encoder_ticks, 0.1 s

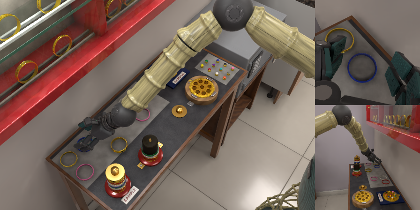R joints 116 4 32 85 55 22 101, 973 53 65, 69 20 -69, 29 -96 1, 80. Torso joints 595. Base. Camera 479 608 1193, 20 -56 -80, -94 -34 0
3373,2098,2417,3018,2672,2300,3196,80,595,0,0,2048

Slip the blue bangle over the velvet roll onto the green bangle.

3352,2098,2422,2997,2656,2300,3199,80,595,0,0,2048
